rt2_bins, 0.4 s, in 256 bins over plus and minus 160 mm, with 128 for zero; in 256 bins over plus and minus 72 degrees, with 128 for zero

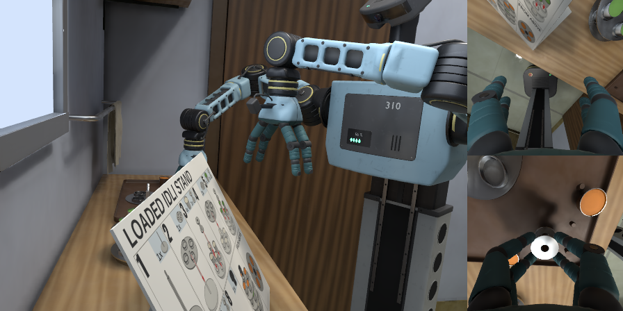R 312 -471 67, 0 0 -100, -90 43 0, 27, tips 19 -22 131, 19 21 131, -19 20 131, -19 -21 131. L 408 -58 246, 0 0 -100, 0 -100 0, 112, tips 19 66 131, 19 -66 131, -19 -66 131, -19 66 131. Base. Camera 1002 455 386, -67 -72 -17, -74 67 7

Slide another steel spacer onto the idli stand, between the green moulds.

0 175 151 159 128 128 137 227 128 128 128 128 128 128 128 128 128 128 128 128 128 128 128 128 128 128 0 128 128 128 128 128 128 128 128 128 128 128 128 128 128 128
